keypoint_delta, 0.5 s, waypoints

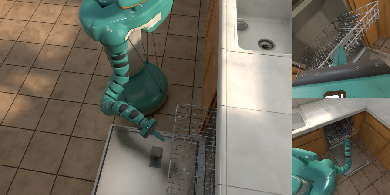R 44 1247 500, 77 24 -59, -63 37 -68, 0. Camera 1925, -3 85 53, 100 4 0

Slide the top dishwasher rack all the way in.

R500524500
